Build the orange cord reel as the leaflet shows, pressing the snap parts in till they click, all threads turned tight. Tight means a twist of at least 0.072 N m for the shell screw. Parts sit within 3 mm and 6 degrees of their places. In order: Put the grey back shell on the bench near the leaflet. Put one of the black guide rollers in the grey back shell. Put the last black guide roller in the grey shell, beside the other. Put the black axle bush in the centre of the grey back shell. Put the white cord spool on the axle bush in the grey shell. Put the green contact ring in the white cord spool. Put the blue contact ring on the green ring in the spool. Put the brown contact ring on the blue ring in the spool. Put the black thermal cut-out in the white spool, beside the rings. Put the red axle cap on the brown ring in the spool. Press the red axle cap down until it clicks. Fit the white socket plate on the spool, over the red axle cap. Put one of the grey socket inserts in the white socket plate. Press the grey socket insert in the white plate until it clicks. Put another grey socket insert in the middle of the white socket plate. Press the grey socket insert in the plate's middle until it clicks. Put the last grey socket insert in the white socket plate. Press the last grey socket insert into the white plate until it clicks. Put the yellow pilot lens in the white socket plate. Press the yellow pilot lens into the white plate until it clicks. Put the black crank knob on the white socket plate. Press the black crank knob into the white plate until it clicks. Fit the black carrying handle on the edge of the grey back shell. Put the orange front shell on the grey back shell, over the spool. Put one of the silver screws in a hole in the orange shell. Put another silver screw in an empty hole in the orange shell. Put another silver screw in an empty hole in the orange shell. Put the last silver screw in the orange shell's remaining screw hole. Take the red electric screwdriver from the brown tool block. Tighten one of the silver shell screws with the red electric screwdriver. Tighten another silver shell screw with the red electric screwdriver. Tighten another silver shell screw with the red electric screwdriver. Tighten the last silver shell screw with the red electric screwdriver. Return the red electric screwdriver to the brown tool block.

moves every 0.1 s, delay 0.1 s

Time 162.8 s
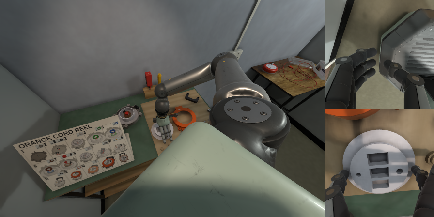C552 R498675346501600498535497406123t500429645i523601631m500569646r477603629e561567358 L436775191500600500571500571013t500517645i523485647m500485647r477485647e416629186 E454552

Rt500511500m500490500
Rt500509500m500495500
Rt500500501i500501499m500494502
Rt500504503i500499501m500483503r500497503
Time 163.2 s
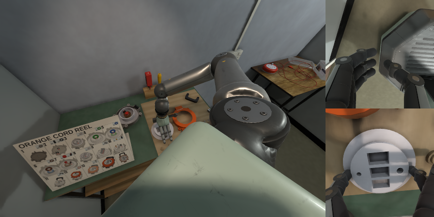C552 R498675346501600498535497406108t500437645i523601631m500563646r477603629e561567358 L436775191500600500571500571013t500517645i523485647m500485647r477485647e416629186 E454552

R500499498t500511503i500496504m500471502r500494505
Rt500516503i500493506m500472501r500494505
Rt500520502i500492506m500473500r500494505
Rr500494505
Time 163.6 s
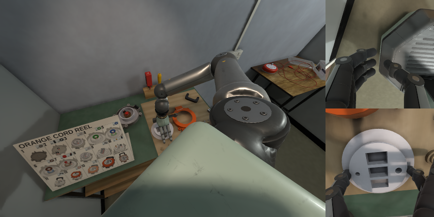C552 R498675346501600498535497406106t500435646i523597634m500559647r477598633e561567358 L436775191500600500571500571013t500517645i523485647m500485647r477485647e416629186 E454552

Ri500494504m500473500r500494505
Rt500518502i500494504r500494505
R500498499i500494504m500472500
R500491499
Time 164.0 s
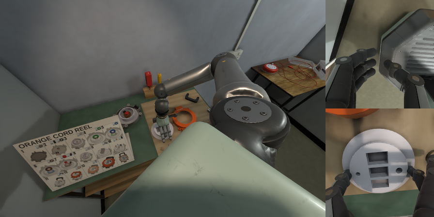C552 R498675346501600498535497406106t500436646i523590639m500559647r477592638e561567358 L436775191500600500571500571013t500517645i523485647m500485647r477485647e416629186 E454552

R497484500
R489479504500498500500
R479477508500495500500
R467481513500493500500
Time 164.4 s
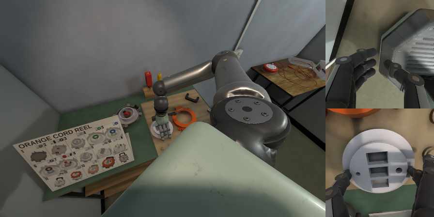C552 R496670347501600498536497407106t500436646i523586642m500559647r477588641e560565359 L436775191500600500571500571013t500517645i523485647m500485647r477485647e416629186 E454552

R459486517500491500500
R455489519500491499500
R454491519500491500500
R455492518500491500500e453491503
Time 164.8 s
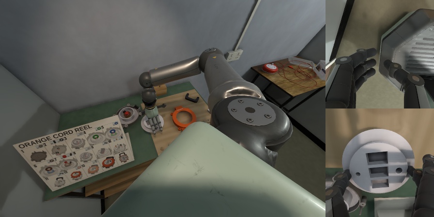C552 R479663354502600497548497412106t500436646i523586642m500559647r477588641e545564362 L436775191500600500571500571013t500517645i523485647m500485647r477485647e416629186 E454552

R456492519501491500500e450485501
R453492521501490501500
R454493520501490501500
R456494518501491500500e451491490
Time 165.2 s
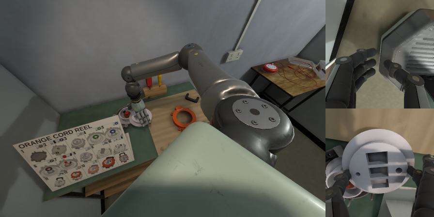C552 R459661363502600497560497420106t500435646i523586642m500559647r477588641e525560362 L436775191500600500571500571013t500517645i523485647m500485647r477485647e416629186 E454552

R458494518501491500500e449489487
R463497516501492501500e455495486
R471502512500494501500e463503485
R481507508501496500500
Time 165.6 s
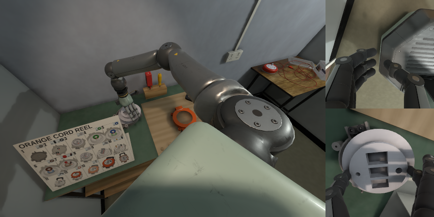C552 R440660371502600498570497429106t500435646i523586642m500559647r477588641e505557357 L436775191500600500571500571013t500517645i523485647m500485647r477485647e417629186 E454552

R490510505501497500500
R497506502
R500500500
hold
